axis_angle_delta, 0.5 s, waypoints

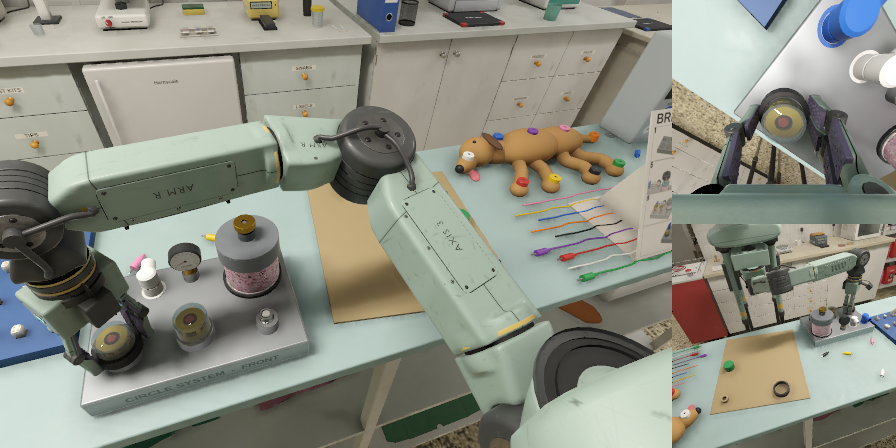R 511 450 75, 1 0 -100, 70 -72 0, 59. Base. Camera 192 255 558, 68 -24 -69, -28 -96 5

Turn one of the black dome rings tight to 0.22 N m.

position: -0.1 -0.1 0.0; rotation: 0.01 0.01 -1.00 60.6; gripper: 5.4
base: 0.0 0.0 0.0
